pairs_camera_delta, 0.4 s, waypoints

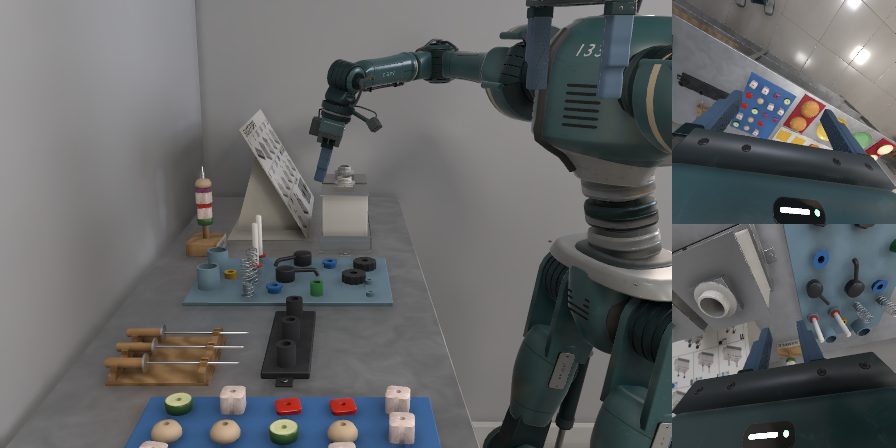R -32 -107 1430, -25 93 28, -7 27 -96, 36. L 234 -142 671, 0 96 27, 28 26 -92, 110. Base. Camera 1341, 0 -96 -27

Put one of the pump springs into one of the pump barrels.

R: position x=-87 y=+69 z=-112 rotation rx=-1.7 ry=+16.6 rz=-5.7 | L: position x=+0 y=+0 z=+0 | base forward=+0 left=+0 turn_left=+0.0
